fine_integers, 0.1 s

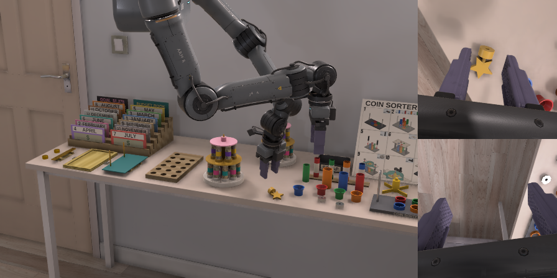R 483 -87 287, 0 0 -100, 0 100 0, 94. L 352 160 94, -4 30 -95, 75 64 17, 40. Base. Camera 309 -1626 824, -9 94 -32, 100 9 -1
48314,-8733,28663,1,-31415,21,9400,35172,16038,9406,-12075,-26962,-3889,3982,0,0,0

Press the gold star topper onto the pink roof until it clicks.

48314,-8699,28666,0,-31416,0,9400,35821,15741,7157,-12869,-26475,-4378,3982,-4,0,0
